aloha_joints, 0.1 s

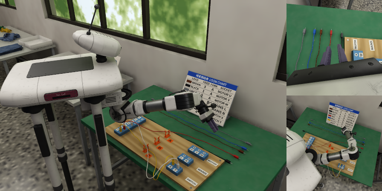R joints 38 110 -114 107 -113 90 113, 794 -57 148, 34 -62 -71, -72 -65 22, 21. Torso joints 674. Base. Camera 116 -1170 1080, 18 86 -48, 97 -23 -5
[0.665, 1.921, -1.985, 1.863, -1.965, 1.572, 1.973, 0.19, 0.674, 0.000, 0.000, 0.000]

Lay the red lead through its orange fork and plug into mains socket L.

[0.685, 1.880, -1.998, 1.785, -2.020, 1.535, 2.069, 0.19, 0.674, 0.000, 0.000, 0.000]
